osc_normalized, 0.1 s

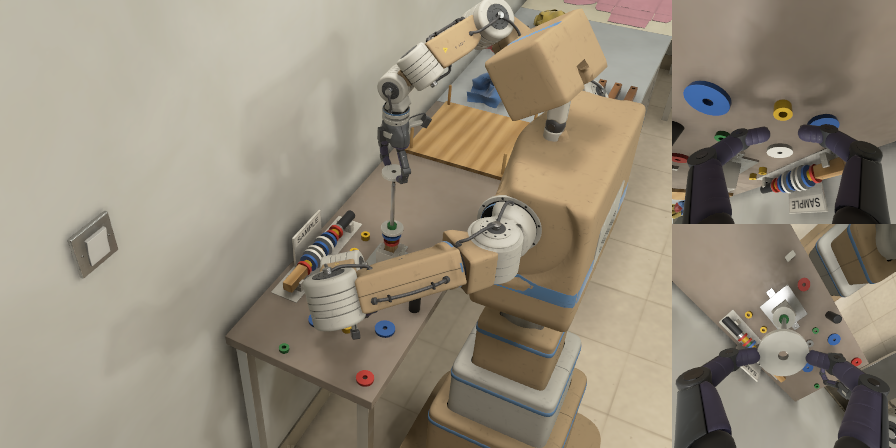R 365 -10 288, 0 0 -100, -78 63 0, 48, tips 0 -33 132, 0 31 132. L 356 233 34, 27 -32 -91, 76 65 0, 29, tips 0 23 130, 0 -22 130. Base. Camera -219 1226 1275, 40 -66 -64, -87 -50 -2

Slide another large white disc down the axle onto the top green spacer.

[0.000, 0.000, 0.000, 0.000, 0.000, 0.000, 0.47, 0.000, 0.000, 0.000, 0.000, 0.000, 0.000, -0.001, -0.007, 0.000, 0.000, 0.000, 0.000, 0.55, 0.000, 0.000, 0.000, 0.000, 0.000, 0.000, 0.000, 0.000, 0.000]
